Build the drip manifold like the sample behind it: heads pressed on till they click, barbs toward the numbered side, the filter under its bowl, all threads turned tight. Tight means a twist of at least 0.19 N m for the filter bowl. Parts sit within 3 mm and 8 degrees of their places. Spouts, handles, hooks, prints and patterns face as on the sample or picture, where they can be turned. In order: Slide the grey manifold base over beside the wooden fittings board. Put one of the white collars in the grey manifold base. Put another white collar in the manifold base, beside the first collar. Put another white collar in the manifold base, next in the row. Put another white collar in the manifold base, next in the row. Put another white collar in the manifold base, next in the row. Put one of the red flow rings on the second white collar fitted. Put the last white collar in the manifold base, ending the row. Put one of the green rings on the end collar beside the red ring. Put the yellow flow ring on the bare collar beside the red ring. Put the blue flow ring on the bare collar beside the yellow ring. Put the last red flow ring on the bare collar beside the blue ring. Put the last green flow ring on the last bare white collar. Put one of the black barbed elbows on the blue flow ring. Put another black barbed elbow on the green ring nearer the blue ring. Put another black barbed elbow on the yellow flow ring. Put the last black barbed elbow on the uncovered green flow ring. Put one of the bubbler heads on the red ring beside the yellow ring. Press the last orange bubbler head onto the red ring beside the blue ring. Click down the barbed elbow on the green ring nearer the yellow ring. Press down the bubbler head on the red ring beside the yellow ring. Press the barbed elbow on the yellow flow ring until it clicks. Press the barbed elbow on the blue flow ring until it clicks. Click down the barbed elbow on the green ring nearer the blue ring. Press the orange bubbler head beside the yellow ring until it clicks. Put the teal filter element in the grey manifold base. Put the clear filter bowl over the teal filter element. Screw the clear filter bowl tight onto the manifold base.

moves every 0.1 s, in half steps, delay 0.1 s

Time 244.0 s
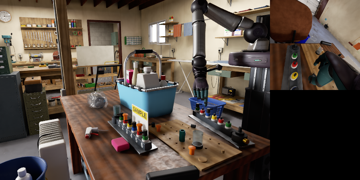C513 R590572479514599490465495407023t515519625i515572626m507543575r490540566l478539560e600441545

R431520501488526468500t500503499i501490498m500501498r500500498l501500499e473526445
R434536501490524469500t500504500i500499500m500501500r501500500l501500500e467546456
R443554502492520473500t500505500i500498500m499500500r501500500
R454566500493518478500t500500501i500503501r500500501
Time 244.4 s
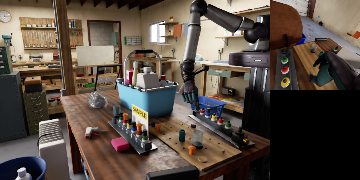C513 R579576478530593480451497413016t515524624i515566625m507544574r490540565l479539559e595445536

R468568500494512484500t500501500i500502500
R480564501497508491500
R490554500499504494500
R494542501
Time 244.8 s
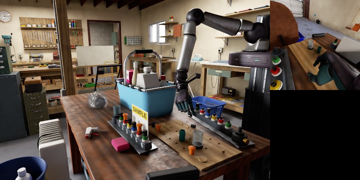C513 R574586478537590475445500416016t515525625i516567625m506543574r490540566l479539560e590458532

R498526499500502500500
R500514500
hold
hold
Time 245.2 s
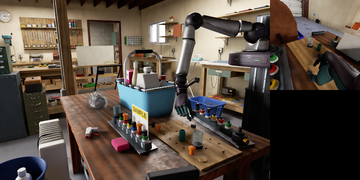C513 R573592478538589475444500417016t515525624i516568625m506543574r490540566l479539560e588463531

hold
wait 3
R506508499
R509518497
R511528495e495528507
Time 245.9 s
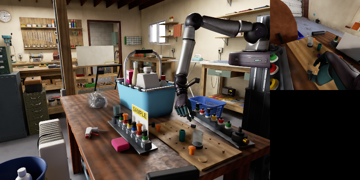C513 R573593478537589475444500417016t515525624i516568625m506543574r490540566l479539560e588464532

R511532495e495536511
R513532495e495532507
R513530495e495534504
R515528493
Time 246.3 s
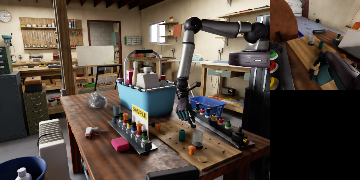C513 R575598477538589475444500417016t515525624i516568625m506543574r490540566l479539560e587469533

R512522494
R508514496
hold
hold
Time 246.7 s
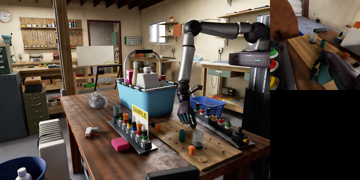C513 R576602476537589475444500417016t515525624i516568625m506543574r490540566l479539560e587473533

hold
Rt500505500i500496500
hold
Rt500505500i500496500
Rt500505500i500496500
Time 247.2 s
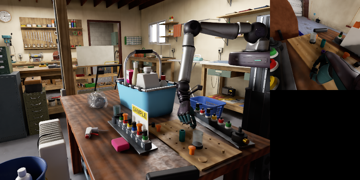C513 R576602476537589475444500417010t515529624i516564625m506543574r490540566l479539560e587473533

Ri500496500
Rt500504500i500495500
Rt500503499i500497499
Rt500507498i501493498m501500498r500500498l500500498
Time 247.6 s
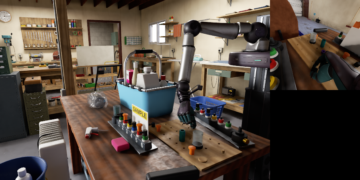C513 R576602476537589475444500417006t516532625i516562626m506543574r490540566l479539560e587473533

Rt500511496i501490496m501500497r500500497
Rt501511496m500500497r500500497l501500497
Rt501512497i502489497m500500497r500500497
Ri502489497m500500497r500500497l501500497
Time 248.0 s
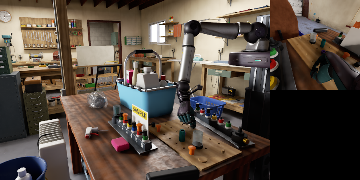C513 R576602476537589475444500417004t515533624i515561625m506543571r490540563l479539557e587473533

Rt501511497m500500497r500500497
Rm500500497r500500497l500500498
Rm500500497r500500497l500500498
Re497492469
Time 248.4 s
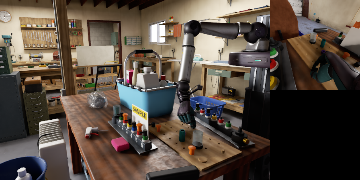C513 R576602476537589475444500417004t515534624i516561625m506544568r491540560l479539554e587473533

Ri501488496m500500497r500501498l500501498e495490441
Re495488416
Re497494406
R500498500500500500500m500501499r499501499l500501499e502496399
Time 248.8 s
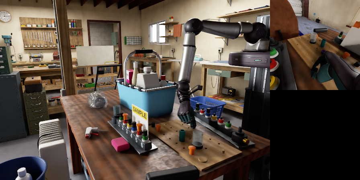C513 R577602476538589475444500417004t515534624i515561625m507544564r491541557l479540552e586472526

Re506502397
R500496500e508504411
R502492501r500502499l500501500e508500440
R502484501
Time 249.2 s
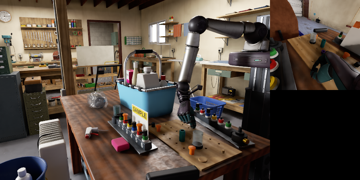C513 R576602476538589475444500417005t515534624i515561625m507545563r490542556l478541551e587471509

R502470501
R502462501
R502464501502500501500
R500472500506502502500
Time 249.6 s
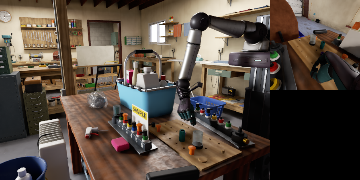C513 R576598476538589475444500417005t515534624i515561625m507545563r490543556l478542551e588468505

R500482500512504504500
R497490501520508506500
R494496501528512509500
R493498500534516511500
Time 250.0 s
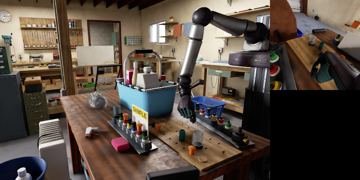C513 R576594476534592481441505419005t515534624i515561625m507545563r490543556l478542551e590462502

R493498500538516512500
R493496500541518514500
R493496500542518517500
R493496500541518518500
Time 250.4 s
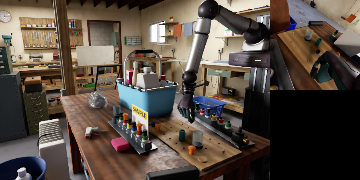C513 R574594477526596499433517428005t515534624i515561625m507545563r490543556l478542551e594456494

R494500501541518518500
R493500500540518520500
R493500500540520523500
R490498500539520524500
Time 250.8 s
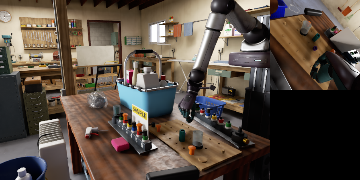C513 R572595478517597519423525441005t515534624i515561625m507545563r490543556l478542551e603453476

R490498500538518526500
R490500500538518526500
R490500500537516528500
R488500499536516529500
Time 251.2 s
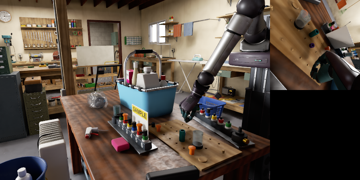C513 R570594479507592539414525457005t515534624i515561625m507545563r490543556l478542551e621460453

R488500499536516529500
R488502499534516531500
R488502499534514531500
R490502500533514530500
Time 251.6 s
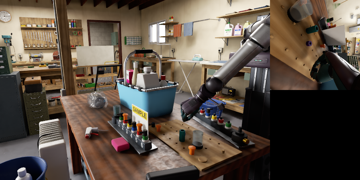C513 R568594479497582557406517470005t515534624i515561625m507545563r490543556l478542551e644476438

R492502502530512530500
R492504502525510527500e573594497
R494508501521508522500
R494512501517506517500
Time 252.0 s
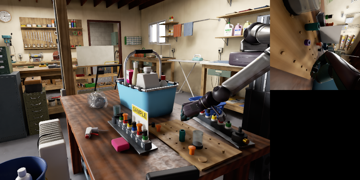C513 R566595479489571570403507478005t515534624i515561625m507545563r490543556l478542551e661494434

R498518503511504512500e519548508
R499516504507502507500e507534507
R501512503e502516504
Re501510503
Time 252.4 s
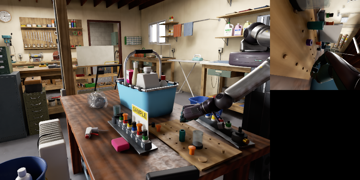C513 R565597480486564576402501481005t515534624i515561625m507545563r490543556l478542551e665503435

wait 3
R501500503
hold
hold
R499500504
hold
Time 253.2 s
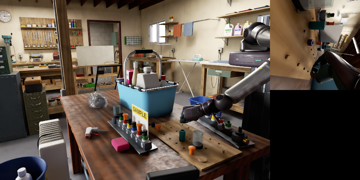C513 R565598480486564576402500481005t515534624i515561625m507545563r490543556l478542551e665505436

hold
hold
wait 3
Re496496499
Re491492499
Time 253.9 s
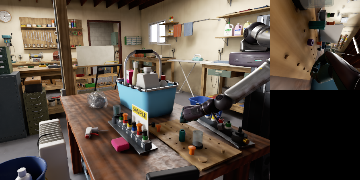C513 R565598480486564576402501481005t515534624i515561625m507545563r490543556l478542551e665505436

Re487488498
R501502503e484486499
R501508503e487498501
R501514503e493508503
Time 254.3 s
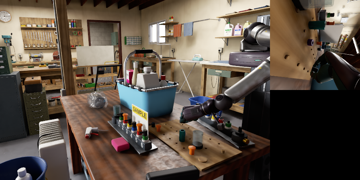C513 R565598480486564576402500481005t515534624i515561625m507545563r490543556l478542551e663503436

R501520503e495516504
R501522503e497518505
R501520503e492512504
R502514501e493506503
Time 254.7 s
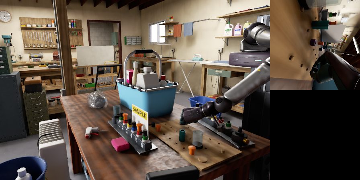C513 R565601480486564576402501481005t515534624i515561625m507545563r490543556l478542551e662505436

Re494502501
hold
hold
hold
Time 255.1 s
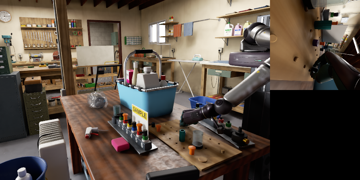C513 R565603480486563576402500481004t515534624i515561625m507545563r490543556l478542551e661506437

Rt501507498i501493498
R501500503t500501500i500499500
Rt500498500i500502500
Rt500497500i500504500
Rt500492500i499509500m500500502r500499501l500499501
Rt501490499i500512500m500499505r500499502l500500503
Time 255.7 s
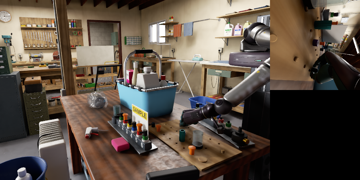C513 R565603480486563576402500481008t515531625i515562625m507545563r490543556l478542551e661506436

Rt501493500i500511500m500499504r500498506l501498505
R502498501t501495500i500508500m500499507r500499504l500499503
R502492497m500500506r500497504l501498505
R503484492t501499500i500500501m500500505r500499505l501499504
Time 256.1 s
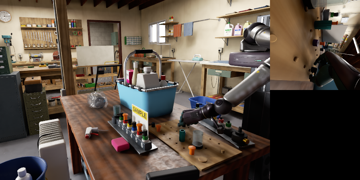C513 R565603480486564576402500481022t515522624i515574625m507543569r490541561l478540555e661505436

R502476489t500505500i500497500
R504470488t500510499i501492499m500500499r500501500l500500499
R503470485t500501500i500498500m500500501r500501501l500500501
R505472482t500503499i500495499m499500500r500501500l500500499
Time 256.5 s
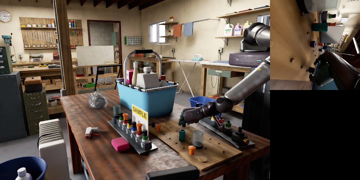C513 R565600478486564576402500481017t515526624i515572625m507543573r490540565l479539559e662502436

R505474482499500502500t500495500i500500501m499500501r500500502l500500501
R505470486498502503500
R502460494494506505500t500496501
R499454502487510508500
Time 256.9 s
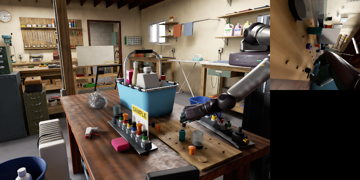C513 R566595475486564576402500481018t515524624i515571626m506543574r490540566l478539559e663498435

R500454507481514514500
R499460509474520516500
R498472511470524518500
R496484512469528520500
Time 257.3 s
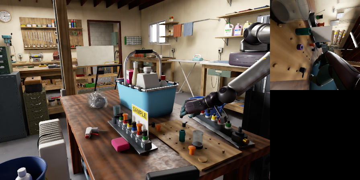C513 R566588475487570570401492489020t515522625i516571626m506543574r490540566l478539559e665493434

R498492513468528519500
R498496513469530517500
R498496513469532517500
R498496513468532514500
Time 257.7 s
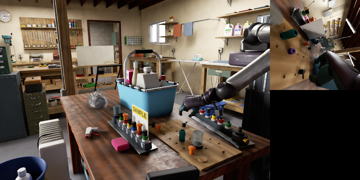C513 R565586476489581558402481508020t515522625i516571626m506543574r490540566l478539559e665491433

R498496513468532514500
R498496513469534513500
R498496513469536510500
R498496511470536508500
